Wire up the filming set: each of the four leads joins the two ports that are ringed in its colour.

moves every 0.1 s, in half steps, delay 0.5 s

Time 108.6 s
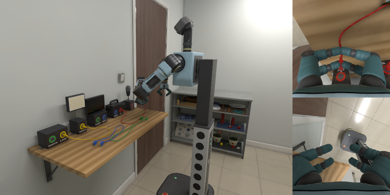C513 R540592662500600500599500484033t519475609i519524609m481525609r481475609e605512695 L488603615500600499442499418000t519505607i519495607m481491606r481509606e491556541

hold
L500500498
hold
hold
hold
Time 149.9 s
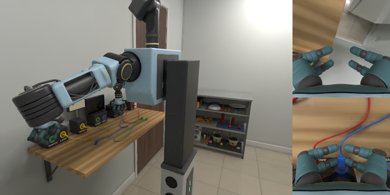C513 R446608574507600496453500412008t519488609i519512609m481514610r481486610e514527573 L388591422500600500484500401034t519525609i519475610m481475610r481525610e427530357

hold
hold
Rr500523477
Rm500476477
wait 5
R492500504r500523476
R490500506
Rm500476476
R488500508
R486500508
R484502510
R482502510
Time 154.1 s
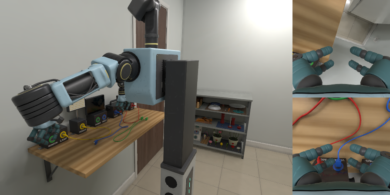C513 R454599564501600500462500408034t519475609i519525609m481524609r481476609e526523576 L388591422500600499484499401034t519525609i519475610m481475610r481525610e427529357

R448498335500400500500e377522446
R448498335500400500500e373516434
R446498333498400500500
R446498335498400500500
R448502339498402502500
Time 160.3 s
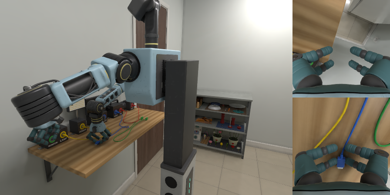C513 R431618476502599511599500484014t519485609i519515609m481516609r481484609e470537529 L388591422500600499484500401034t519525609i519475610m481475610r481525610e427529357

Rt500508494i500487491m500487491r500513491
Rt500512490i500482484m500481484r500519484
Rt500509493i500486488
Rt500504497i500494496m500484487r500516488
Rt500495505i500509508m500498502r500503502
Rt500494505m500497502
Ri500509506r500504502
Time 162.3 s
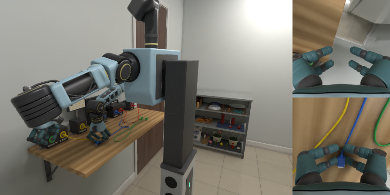C513 R431617476502599511599500484008t519488609i519512609m481515612r481485612e470536530 L388592422500600500484500401034t519525609i519475610m481475610r481525610e427530357

R520462630500614498500m500488492
R530474642500622498500m500488491r500512491
R538486642502624498500m500487491r500512491
R544496641502622498500m500487490r500512491
R548506633500620498500m500487489r500512490
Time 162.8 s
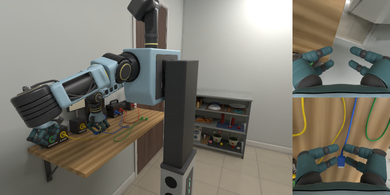C513 R429603485505599510590500457008t519488609i519512609m481515612r481485612e472530541 L388592422500600500484500401034t519525609i519475610m481475610r481525610e427529357

R550514629500618498500m500486489
R552520623500614498500m500486489r500513489
R549524617502606498500m500486489r500514489
R529530598502584498500m500486488r500514489
R505534576502558500500r500514489
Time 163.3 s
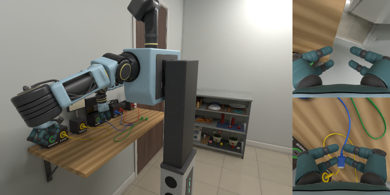C513 R435599511511599503530499405008t519488609i519512609m481515611r481486611e488530560 L388591422500600500484500401034t519525609i519475610m481475610r481525610e427529357

R487534550500532500500m500485488r500515489
R480530532m500485488r500515488
R484520516
Rm500484487r500516487
hold
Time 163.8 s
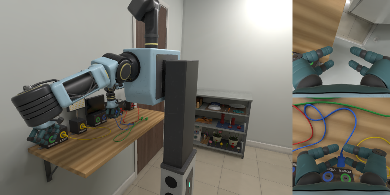C513 R443603533511599495461499408008t519488609i519512609m481514610r481485610e504531569 L388591422500600500484500401034t519525609i519475610m481475610r481525610e427529357

hold
Rm500483486r500517486
hold
hold
Rm500482485r500518486
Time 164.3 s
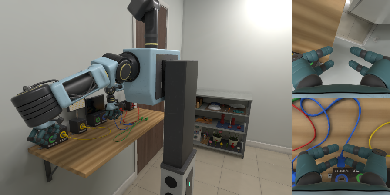C513 R440608539511599493452499412008t519488609i519512609m481514610r481486610e503533568 L388592422500600499484500401034t519525609i519475610m481475610r481525610e427529357

hold
Rr500518485
Rr500519485
Rm500481484
hold
Rr500519484
Rm500480483r500520484
hold
Rr500520483
R502500500m500480482r500521483
R494500504502498502500m500479482
R486500510506496502500
R472498518508494504500m500479481r500521482
R464498522510492504500
R462498524508494504500m500478481r500522482
R466498520506496504500r500522481
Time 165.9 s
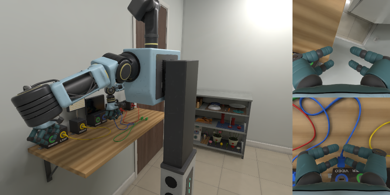C513 R439608539511599494453499412008t519488609i519512609m481514610r481486610e503533568 L388591422500600499484499401034t519525609i519475610m481475610r481525610e427529357

R474498516m500478480
R480498514502498502500
R486498510m500477479r500523480
R490500508
R492500506
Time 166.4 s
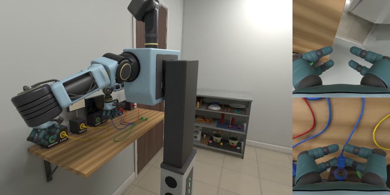C513 R433608543509600499456503410008t519488609i519512609m481514610r481486610e499532566 L388591422500600499484500401034t519525609i519475610m481475610r481525610e427529357

hold
Rm500476478r500523479
hold
hold
hold
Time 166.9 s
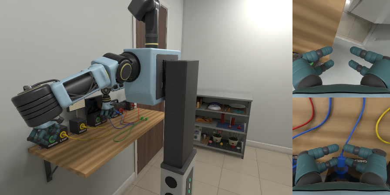C513 R430608544508600500457503410008t519488609i519512609m481514610r481486610e496532564 L388591422500600500484500401034t519525609i519475610m481475610r481525610e427529357

hold
hold
Rm500476477
Rr500524478
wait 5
R494500504
R494500506m500476476
R492498506
R492498506
R492498506r500523477
R492500506
R492500506
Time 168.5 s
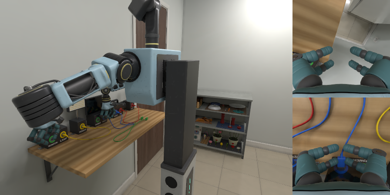C513 R429608545508600500457504410008t519488609i519512609m481514610r481486610e496532564 L388591422500600500484500401034t519525609i519475610m481475610r481525610e427530357

R490500506
hold
hold
hold
R494500506t500494500i500507501m500481478r500519479
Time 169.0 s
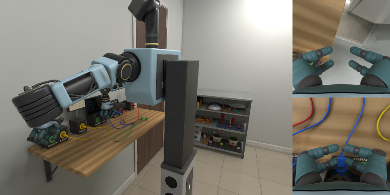C513 R429608545508600500457503410008t519488609i519512609m481514610r481486610e495532564 L388591422500600500484500401034t519525609i519475610m481475610r481525610e427530357

R496500504t500487500i500513501m500487482r500512482 L502500506500502500500
R500498502m500489483r500511483 L518502522500514500500
R502498500m500491485r500509485 L539502543500528500500
R502494500m500492488r500508488 L573504573500550500500
Rm500493490r500507490 L599502597500568500500
Rm500495493r500505492 L619504616500580500500
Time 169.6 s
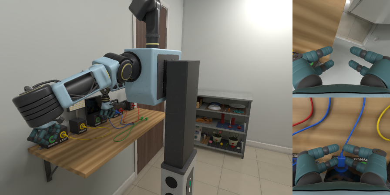C513 R429608545508600500457503410013t519485609i519514609m481514609r481486609e495533564 L388591422500600500484500401034t519525609i519475610m481475610r481525610e427530357

Rm500496495r500504494 L624502624502586500500
R502488500m500497496r500503496 L628502626502588500500
R508484496m500499498r500501498 L628502628502588498500
R522474490500500502500m500501500r500499500e514484514 L628502628502588498500e464548628
R536462484500500504500m500507504r500493504 L628502628502588500500e456524639
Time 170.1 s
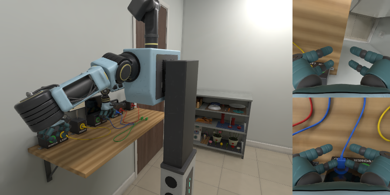C513 R429609545508600500457504410033t519475609i519524610m481515603r481485604e496533564 L399592433500600499458499409034t519525609i519475610m481475610r481525610e426538363

R562454477500500508500m500509506r500491506 L628504626502590500500e452502649
R586450477500500512500r500491506 L628504624500590500500e460492660
R604456505500500512500m500506504 L626504624500588500500e476488668
R611462543 L624504622500586500500e498490668
R611468579 L619504616500582498500
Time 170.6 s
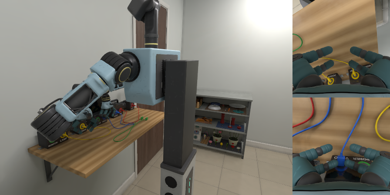C513 R430606544507600500457503410033t519475609i519525610m481515603r481485603e498531566 L424593458500600500414500448034t519525609i519475610m481475610r481525610e421551386

R611470603 L609504605502574498500
R609472615 L589504585502560498500
R605472617 L567502563502546498500
R591476601 L542502537502528498500
R571480579 L520500516
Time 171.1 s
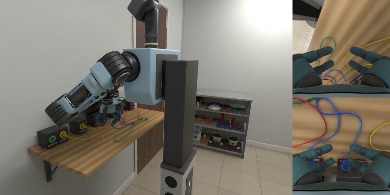C513 R446598546500600501457501410033t519475609i519525610m481524609r481476609e518525575 L448594483499600499400499506034t519525609i519475610m481475610r481525610e417551418

R543486549
R522492524
hold
hold
hold
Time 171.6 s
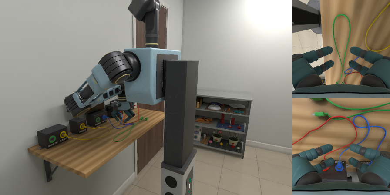C513 R466593567500600500457500410033t519475609i519525610m481525610r481475609e541517576 L463595498500600499408500540034t519525609i519475610m481475610r481525610e422549434

hold
hold
hold
R500498494
L500500496
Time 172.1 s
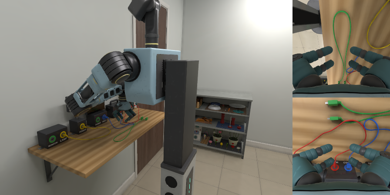C513 R470592572500600500457500410033t519475609i519525610m481525610r481475609e544516576 L463595498500600500409500541034t519525609i519475610m481475610r481525610e422549434

R500498494
hold
hold
R500498496
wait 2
B500498500
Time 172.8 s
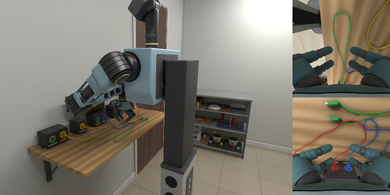C513 R470591572501600500457500410033t519475609i519525610m481525610r481475609e544516576 L463595498500600500409500541034t519525609i519475610m481475610r481525610e422550434

B500492500
B500482500
B500472500
B500463500
B500456501
B500450501
B500445501
B500443500
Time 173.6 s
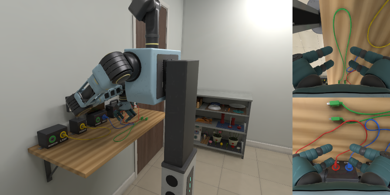C513 R472591575501600501457501410033t519475609i519525610m481525610r481475609e547516582 L465595501500600500409500541034t519525609i519475610m481475610r481525610e426550440

B500443500
B500445500
B500447501
B500452501
B500459500
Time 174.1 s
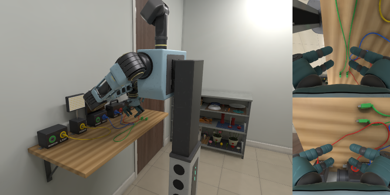C513 R485591598501600500457501410033t519475609i519525610m481525610r481475609e561516605 L479595524500600500409500541034t519525609i519475610m481475610r481525610e439550464

B500467500
B500476500
B500486500
hold
hold
